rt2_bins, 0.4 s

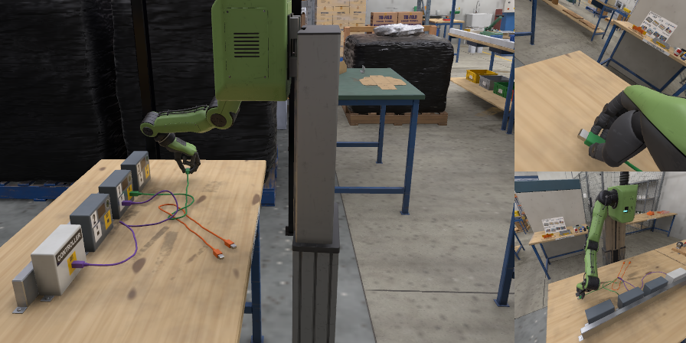R 370 -473 41, 2 -15 -99, -96 -28 2, 10, tips 16 34 124, 24 60 125, 6 59 125, -10 41 57. Base. Camera -127 1145 645, 14 -93 -35, -99 -14 -2

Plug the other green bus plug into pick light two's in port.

0 112 137 145 120 112 175 255 128 128 128 128 128 128 128 128 128 128 128 128 128 128 128
